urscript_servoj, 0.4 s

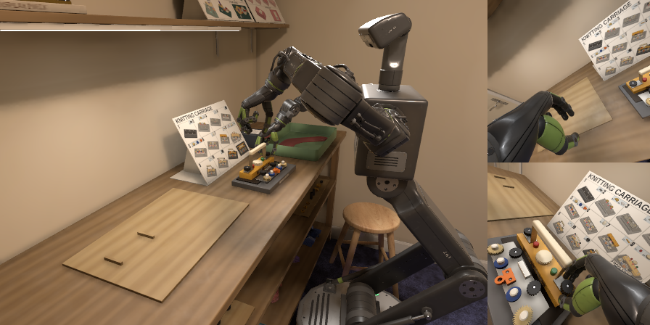R joints 85 71 -96 118 69 -44 41, 455 -228 78, -6 20 -98, 96 30 0, 30, tips 15 24 124, 24 69 125, 7 69 125, -10 40 66, -22 39 59. L joints 137 57 -104 128 92 -82 70, 394 190 304, -1 0 -100, -100 1 1, 31, tips 15 -23 124, 24 -69 125, 6 -70 125, -10 -40 66, -21 -39 60. Torso joints 369. Base. Camera 149 1107 574, 28 -89 -37, -96 -29 -1
servoj([1.4807, 1.2385, -1.6774, 2.0647, 1.2092, -0.7718, 0.7235]) # right
rq_move(176) # right
set_thumb([0.015, 0.024, 0.124]) # right
set_index([0.024, 0.069, 0.125]) # right
set_middle([0.007, 0.069, 0.125]) # right
set_ring([-0.010, 0.040, 0.066]) # right
set_little([-0.022, 0.039, 0.059]) # right
servoj([2.3951, 0.9892, -1.8209, 2.2315, 1.5976, -1.4289, 1.2214]) # left
rq_move(172) # left
set_thumb([0.015, -0.023, 0.124]) # left
set_index([0.024, -0.069, 0.125]) # left
set_middle([0.006, -0.070, 0.125]) # left
set_ring([-0.010, -0.040, 0.066]) # left
set_little([-0.021, -0.039, 0.060]) # left
set_torso([0.369])
set_base([0.000, 0.000, 0.0000])

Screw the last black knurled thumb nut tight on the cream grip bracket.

servoj([1.4869, 1.2352, -1.6777, 2.0203, 1.3409, -0.7401, 0.5292]) # right
set_little([-0.021, 0.039, 0.059]) # right
rq_move(171) # left
set_middle([0.006, -0.070, 0.124]) # left
set_base([0.000, 0.000, -0.0003])
